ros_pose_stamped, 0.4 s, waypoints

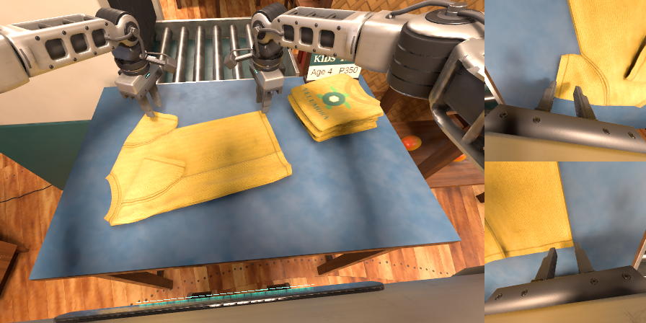R 574 -105 50, 0 0 -100, 98 20 0, 34. L 585 197 50, 0 0 -100, -93 37 0, 34. Base. Head -5 57. Camera 110 -6 478, 54 -5 -84, -9 -100 0
right_pose: {position: {x: 0.5743, y: -0.1046, z: 0.0498}, orientation: {x: 0.631, y: 0.776, z: -0.001, w: 0.002}}
right_gripper: {position: 0.0335}
left_pose: {position: {x: 0.5846, y: 0.1974, z: 0.0500}, orientation: {x: -0.563, y: 0.827, z: 0.002, w: 0.000}}
left_gripper: {position: 0.0336}
base: {forward: 0.0000, left: 0.0000, turn_left: 0.000}
head: {pan: -0.088, tilt: 0.996}

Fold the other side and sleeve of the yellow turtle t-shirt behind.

right_pose: {position: {x: 0.5715, y: -0.1046, z: 0.0155}, orientation: {x: 0.631, y: 0.775, z: 0.002, w: -0.001}}
left_pose: {position: {x: 0.5818, y: 0.2000, z: 0.0162}, orientation: {x: -0.563, y: 0.826, z: -0.004, w: 0.001}}
base: {forward: 0.0001, left: 0.0000, turn_left: 0.000}
head: {pan: -0.087, tilt: 0.995}
